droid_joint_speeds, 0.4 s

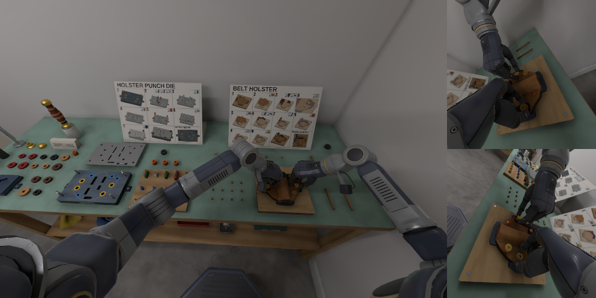R joints 69 57 -83 81 90 -75 -67, 465 -274 46, 0 0 -100, 31 95 0, 4, tips 15 34 124, 16 61 125, 6 44 68, -9 40 60, -21 40 55. L joints -5 46 -53 72 49 -67 -22, 454 -156 50, 0 1 -100, -23 97 1, 4, tips 16 -34 124, 16 -61 125, 7 -44 68, -10 -40 61, -21 -40 55. Torso joints 601. Base. Head 3 48. Camera 112 2 640, 67 4 -74, 5 -100 0

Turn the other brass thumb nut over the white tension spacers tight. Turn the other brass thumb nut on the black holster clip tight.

[0.52, -0.36, -0.29, 0.82, -1.43, 0.53, 2.27, 1.00, 0.001, -0.002, 0.000, 0.000, 0.000, 0.000, 0.000, 0.000, -0.011, -0.001, 0.001, -0.006, 0.000, 0.002, -0.004, -0.43, 0.58, 0.13, -1.21, 1.10, -0.66, -2.26, 1.00, 0.000, 0.000, 0.000, 0.000, 0.000, 0.000, 0.000, -0.002, -0.009, 0.000, -0.003, -0.007, -0.001, -0.003, -0.006, -0.001, 0.000, 0.000, 0.000, 0.00, 0.00]
